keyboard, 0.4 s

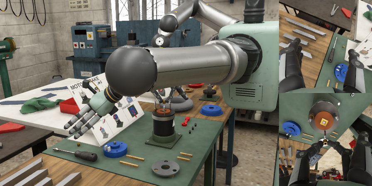R 86 337 1042, 2 96 -26, 100 -1 3, 9, tips 0 -14 145, 23 92 138, 0 12 147, -23 88 140. L -218 339 859, -75 62 23, 20 -12 97, 126, tips 0 76 145, 23 -74 147, 0 -74 147, -23 -74 147. Base. Camera 543, -1 28 96, 100 5 0

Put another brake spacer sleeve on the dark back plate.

R> d1 f5 x9 index 0 1 -1
